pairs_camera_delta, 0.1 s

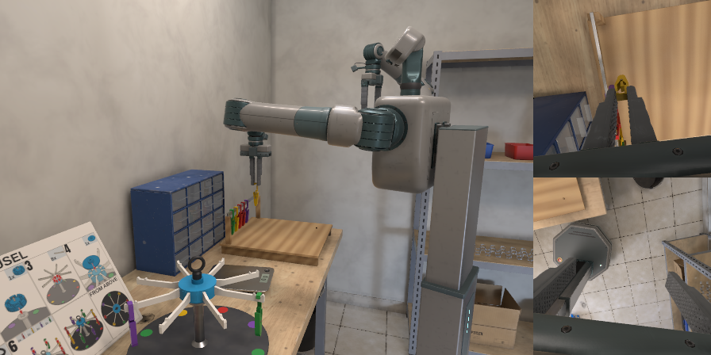R 469 -296 1621, 0 98 19, 63 -15 76, 128. L -47 22 1572, 0 98 20, 95 6 -30, 15. Base. Camera 571, 0 -98 -19

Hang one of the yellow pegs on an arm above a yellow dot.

R: position x=+0 y=+0 z=+0 rotation rx=+0.1 ry=+0.0 rz=-0.1 | L: position x=+0 y=-29 z=-31 rotation rx=-0.2 ry=-1.5 rz=-0.6 grip=-15 | base forward=+0 left=+0 turn_left=+0.0
